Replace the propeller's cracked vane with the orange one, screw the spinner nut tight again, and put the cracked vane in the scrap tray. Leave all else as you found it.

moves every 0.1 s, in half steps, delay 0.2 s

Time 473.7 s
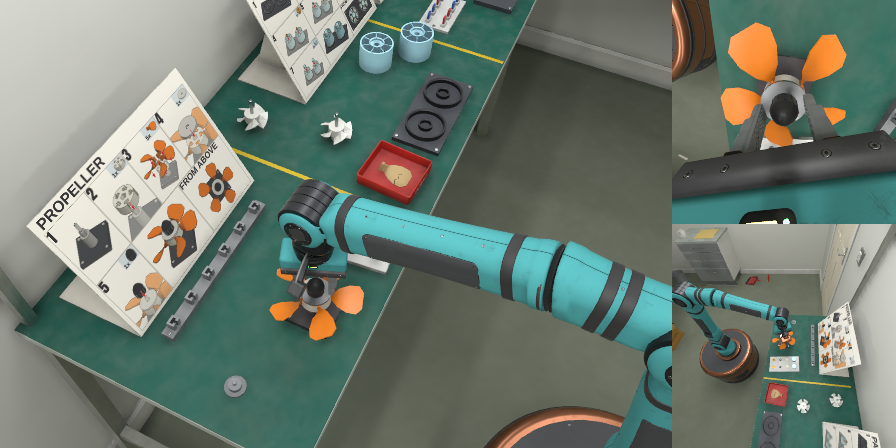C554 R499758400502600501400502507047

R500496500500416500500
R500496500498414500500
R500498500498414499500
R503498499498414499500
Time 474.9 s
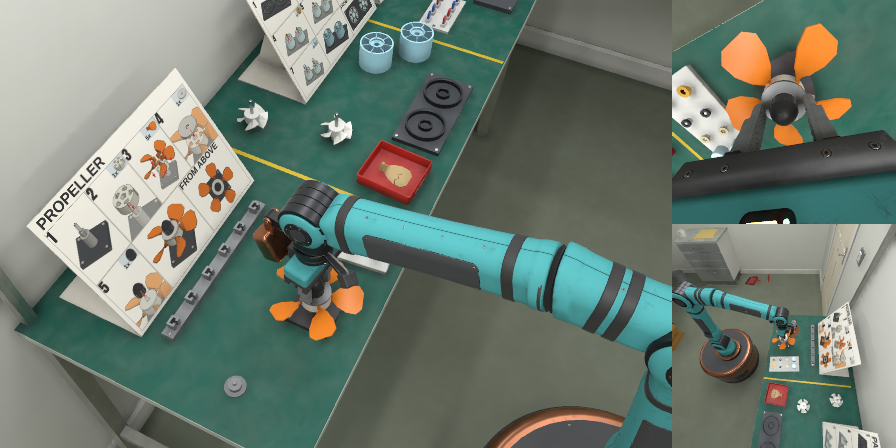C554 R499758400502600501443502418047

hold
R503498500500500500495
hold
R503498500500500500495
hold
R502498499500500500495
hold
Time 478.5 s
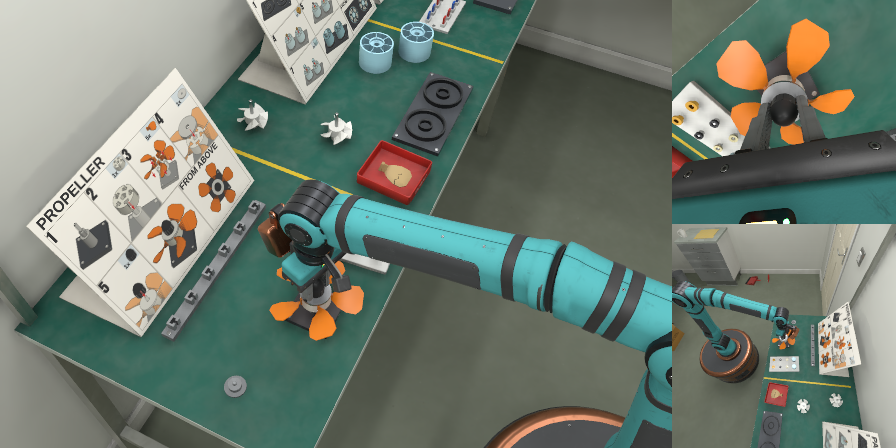C554 R499758400502600501429502430031

R503498500
hold
R502498499500502500517
hold
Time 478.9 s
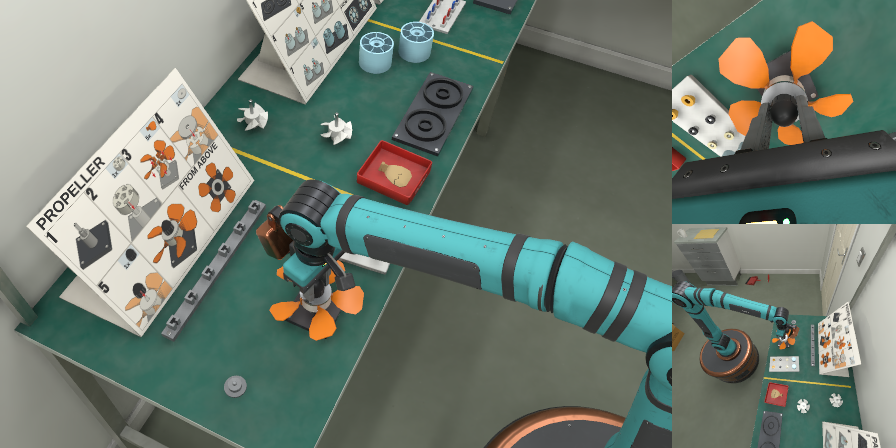C554 R499758400501600501436501424031

hold
hold
hold
hold
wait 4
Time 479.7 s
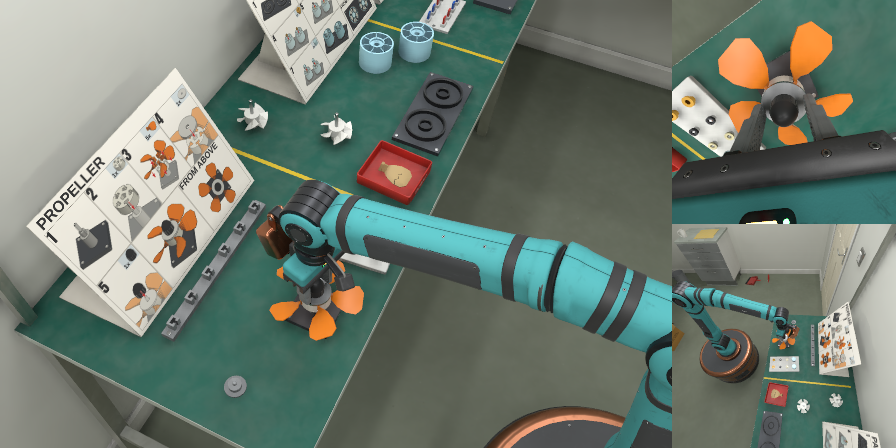C554 R499758399501600501435501424048

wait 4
R502498499500486500500
R500498500500460500500
R500498500500436500500
R501498502500422500500
R503496501500416500500
R503496501500414500500
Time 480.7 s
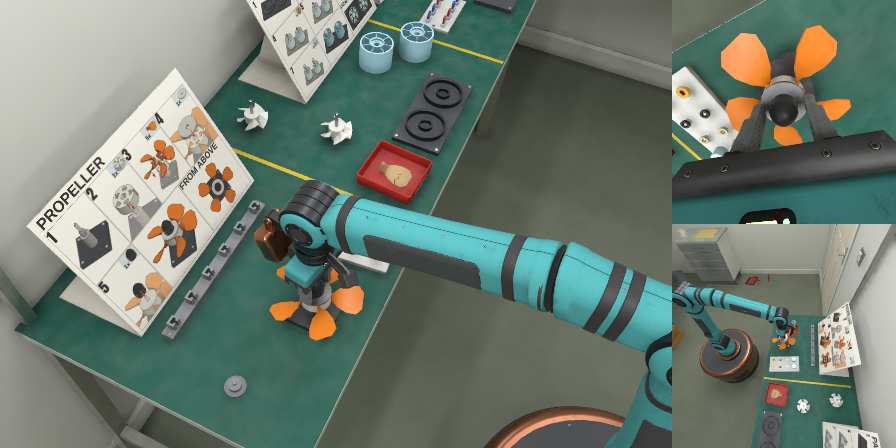C554 R499758400501600501447502415048

R502496499497414499500
R500498500498414498500
R500498498498414498500
R500498500500428500500
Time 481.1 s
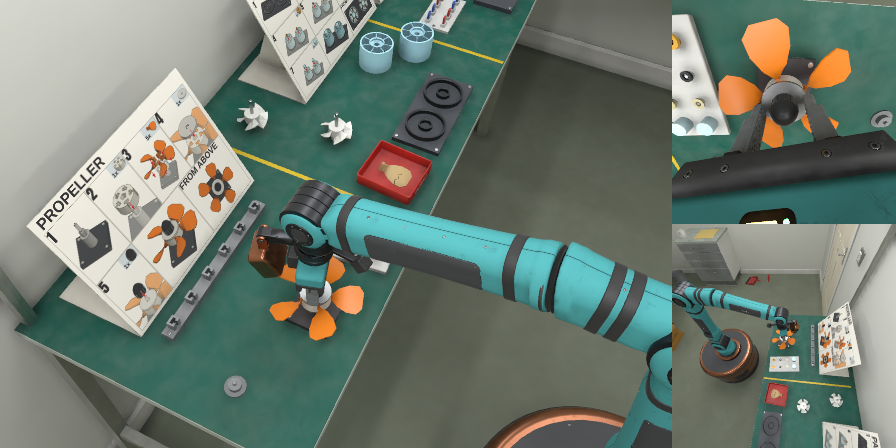C554 R499758400501600501495501400048

R502498498500452500500
hold
hold
hold
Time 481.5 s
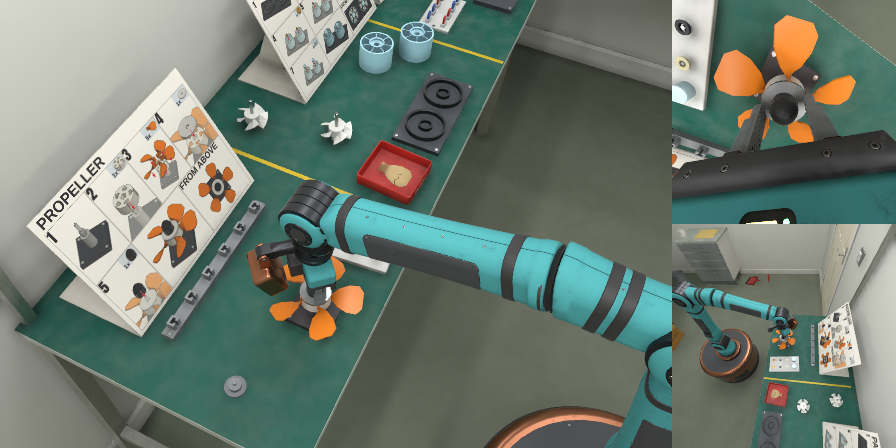C554 R498758400501600501530501405048

hold
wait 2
R502496501500500500460
R502496501500500500460
R502496501500500500465
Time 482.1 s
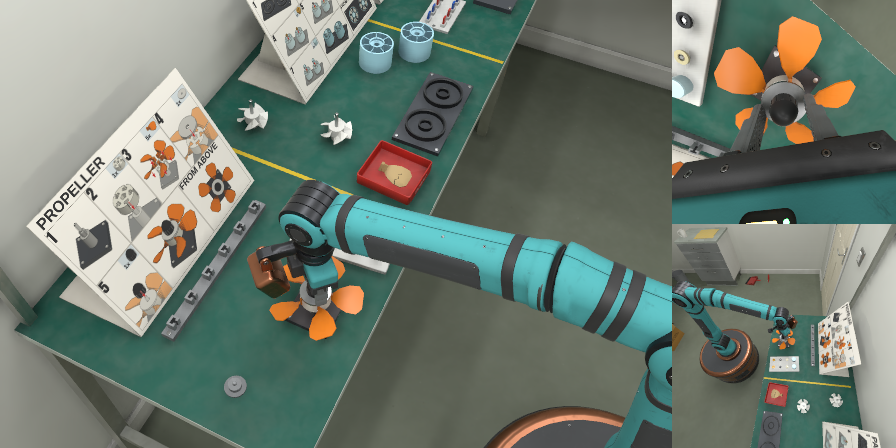C554 R499758400501600501533501406048

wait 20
R501498498
hold
hold
hold
hold
hold
R503498499500506500500
R503498499500514500500
R503498499500522500500
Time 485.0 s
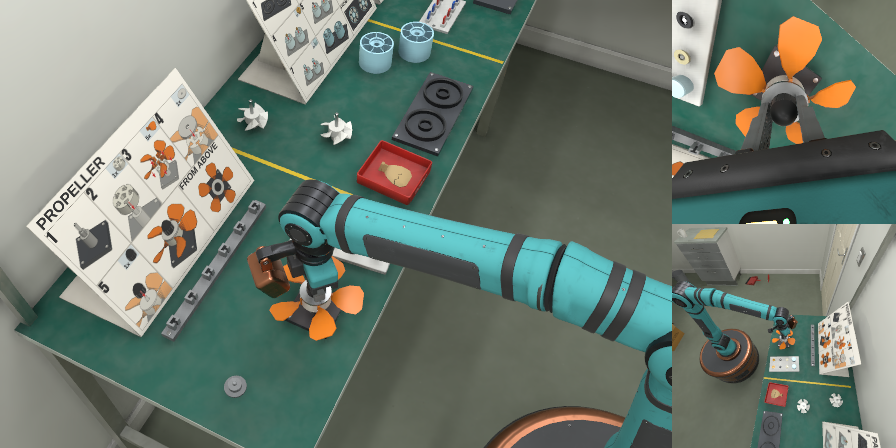C554 R499758400501600501533501406030

R501498498501530503500
R501498498501532503500
R500498500501534502500
R502498498500492500500
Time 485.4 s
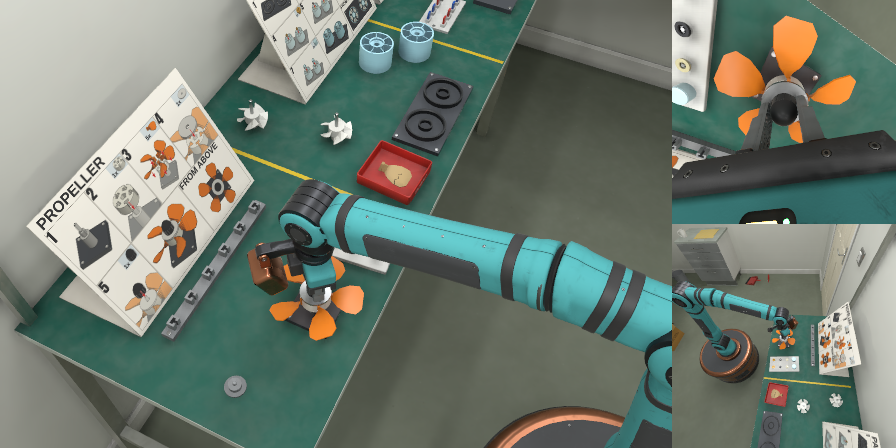C554 R499758400501600501524501403030

hold
hold
hold
hold
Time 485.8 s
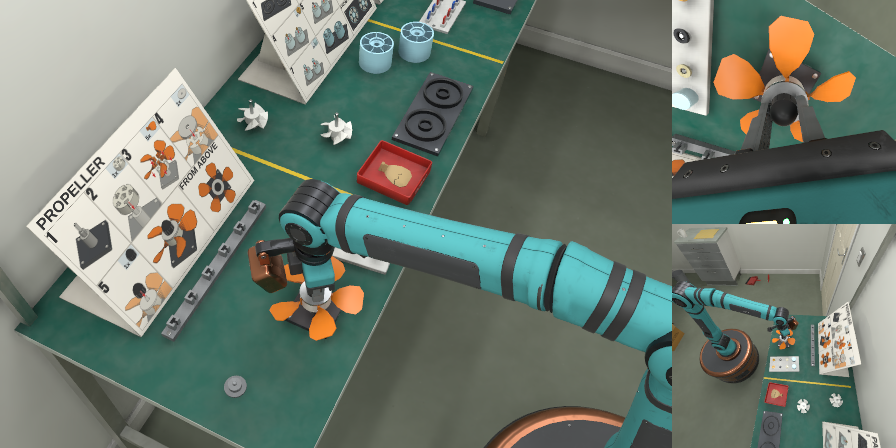C554 R499758400501600501523501403030

R500498498500494500517
hold
hold
hold
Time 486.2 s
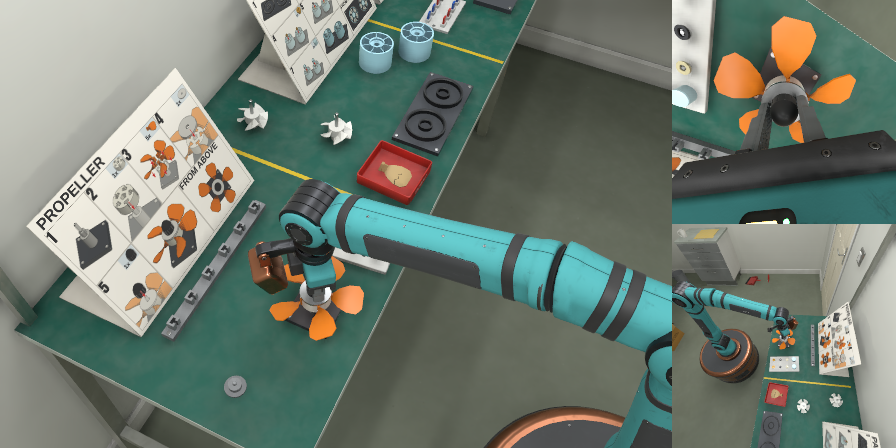C554 R499758400501600501524500403043

hold
hold
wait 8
R502498501499500502495
R502498501499500502460
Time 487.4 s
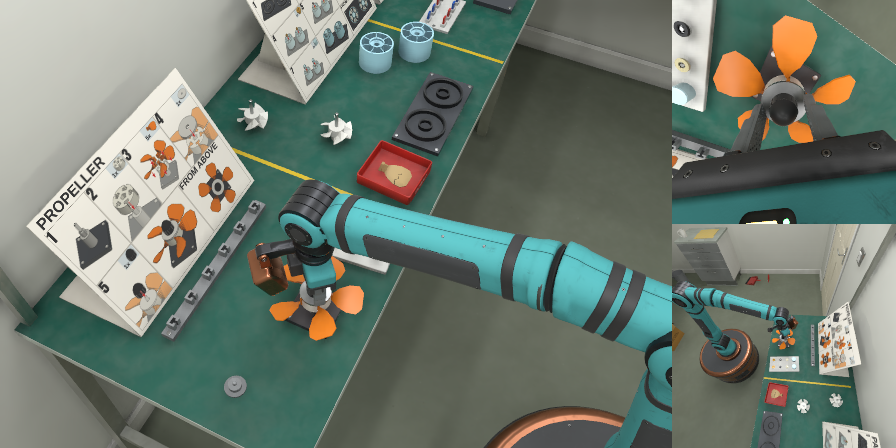C554 R498758400501600501526500403047

R502498501499500502460
R502498501499500502490
R502498499499500502490
R502498499499500502490
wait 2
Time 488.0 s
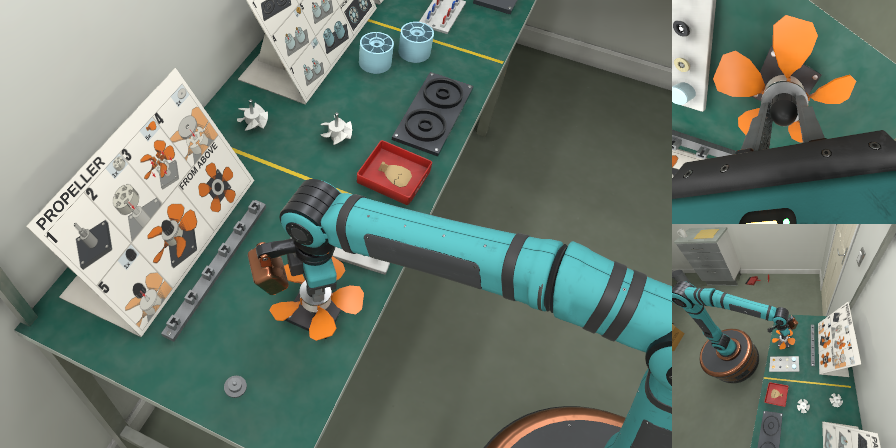C554 R498758400500600500526500403030

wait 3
R502498501500502500500
hold
R502498501500504500500
hold
R502498499500506500500
hold
R502498499500506500500
R502498499500506500500
hold
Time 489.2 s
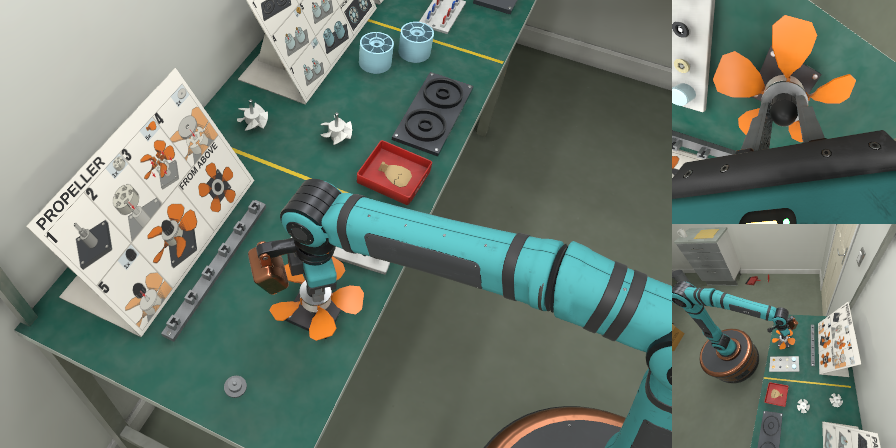C554 R498758400500600500525500403030

hold
hold
R502498499500500500500
hold
hold
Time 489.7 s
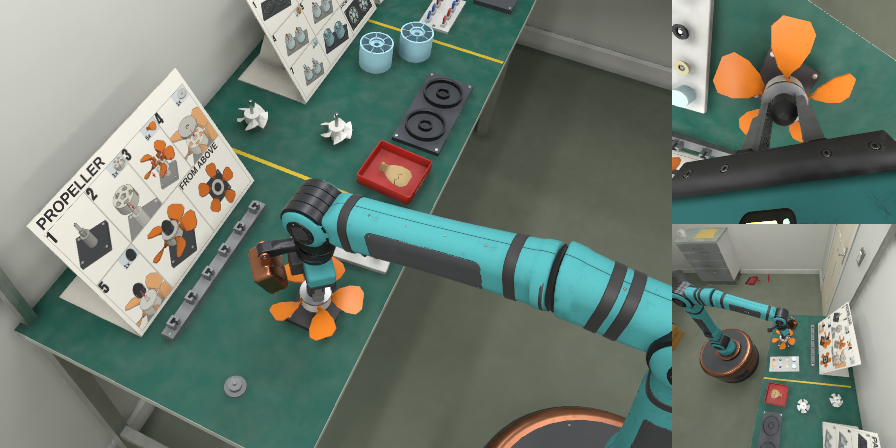C554 R499758400500600500524500403030

hold
hold
R502498499500500500520
hold
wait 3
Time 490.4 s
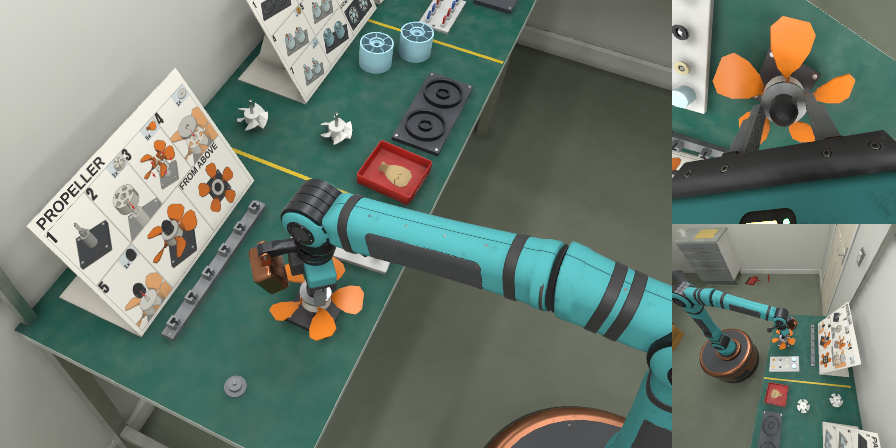C554 R499758400500600500524500403050

hold
R500494500500500500503
R500488500
R500478500500500500511
R500462498
R502444499500500500512
R503426497500504500500
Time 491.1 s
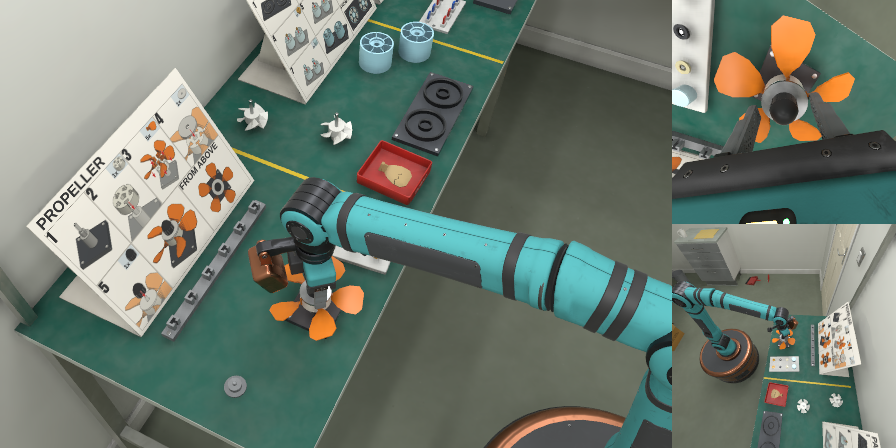C554 R498757400500600500524500403063

R505418495500510500508
R508418492500518500500
R512426491500528500507
R516432489500536500500
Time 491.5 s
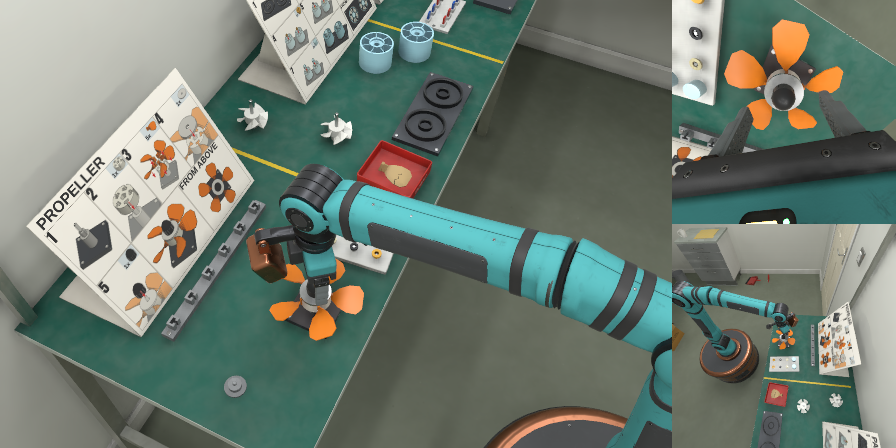C554 R499746399500600500521500402083

R518436489500540500507
R517436490500542500500
R517436489500542500507
R518438492500542500500
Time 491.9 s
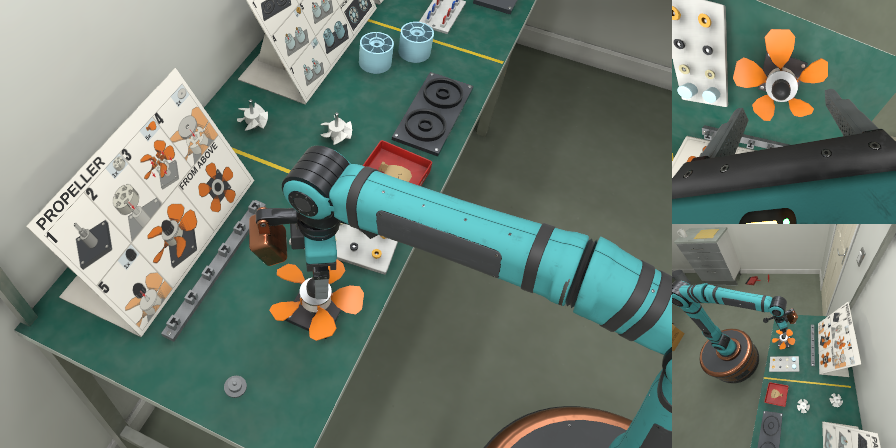C554 R500737398500600500506500400097

R518440493500542500505
R515446494500538500500
R513454494500532500500
R509466496500522500500
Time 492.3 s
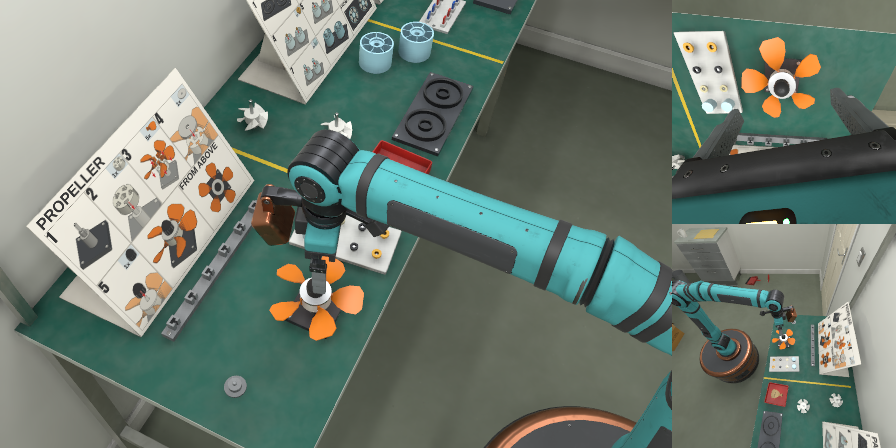C554 R503728397500600500483500401109

R507476496500514500500
hold
hold
hold
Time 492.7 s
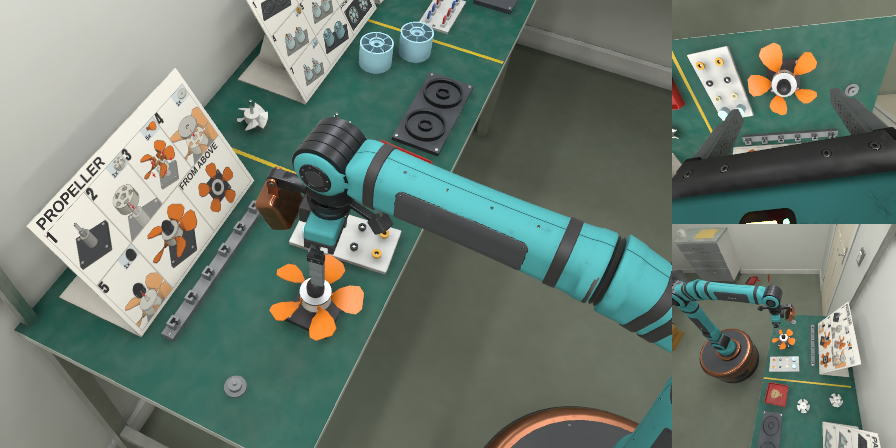C554 R504722396500600500469500405109

hold
hold
hold
hold
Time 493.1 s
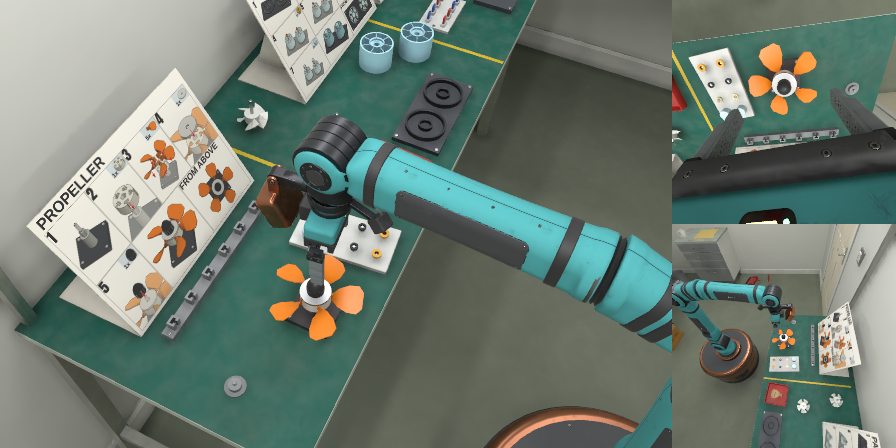C554 R505721396500600500467500405109

hold
hold
hold
hold
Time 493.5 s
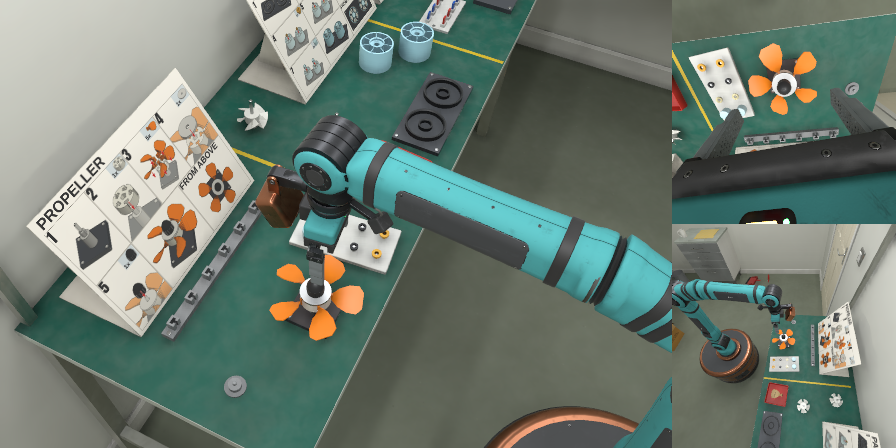C554 R505721396500600500467500405109

done
